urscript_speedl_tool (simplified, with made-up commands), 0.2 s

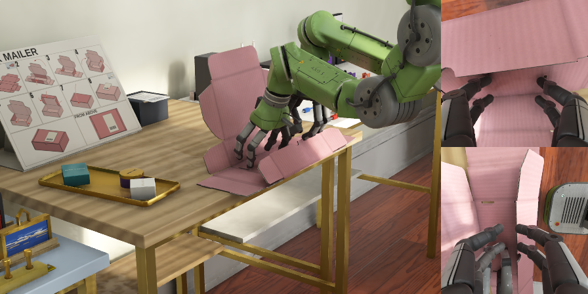R 193 473 1634, -10 99 8, 79 13 -60, 18, tips 19 -25 147, 18 9 143, -18 11 145, -18 -26 147. L 79 512 1590, -24 93 28, -75 1 -66, 75, tips 19 45 146, 18 -46 146, -18 -46 147, -18 46 147. Base. Camera 1316, -1 29 96, 100 3 0

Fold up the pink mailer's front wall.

right: speedl(in_tool([-0.002, 0.100, -0.050, 0.00, 0.00, 0.00]), a=5)
right: rq_move(223)
right: set_thumb([0.000, 0.000, 0.000])
right: set_index([0.000, 0.018, 0.007])
right: set_middle([0.000, 0.069, 0.012])
right: set_ring([0.000, 0.000, 0.000])
left: speedl(in_tool([0.002, 0.000, -0.002, 0.00, 0.00, 0.00]), a=5)
left: rq_move(78)
left: set_thumb([0.000, 0.000, 0.000])
left: set_index([0.000, 0.000, 0.000])
left: set_middle([0.000, 0.000, 0.000])
left: set_ring([0.000, 0.000, 0.000])
set_base([0.000, 0.000, 0.00])
